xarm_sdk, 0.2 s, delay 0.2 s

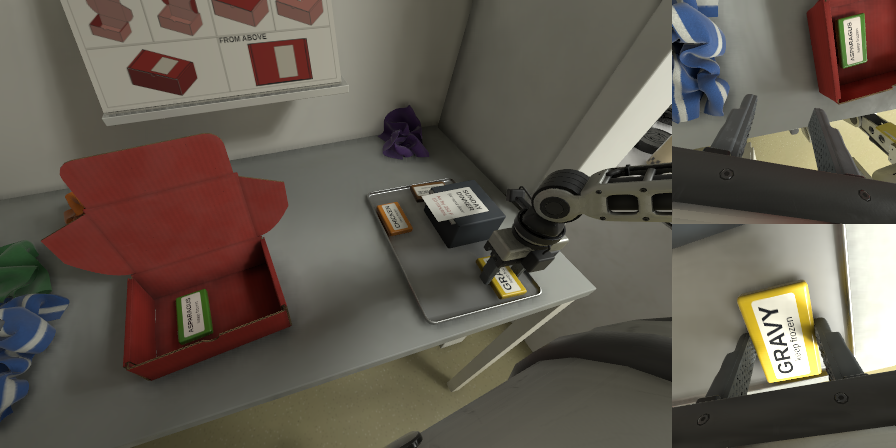R 259 -454 858, 0 0 -100, -21 -98 0, 54. L 395 285 1041, 14 -21 -97, -47 -87 12, 50. Base. Head -24 49. Camera 111 -32 1357, 60 -27 -75, -41 -91 0
right.set_servo_cartesian([259.2, -453.7, 857.7, 179.8, 0.0, -11.8])
right.set_gripper_position(420)
left.set_servo_cartesian([395.0, 284.6, 1040.9, 172.6, -12.6, -26.5])
left.set_gripper_position(385)
base.move(0.0, 0.0, 0.0)
head.move(-24.4, 48.7)

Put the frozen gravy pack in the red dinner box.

right.set_servo_cartesian([259.3, -453.7, 878.7, 179.9, -0.1, -12.0])
right.set_gripper_position(311)
base.move(0.0, 0.1, 0.0)
head.move(-24.3, 48.7)
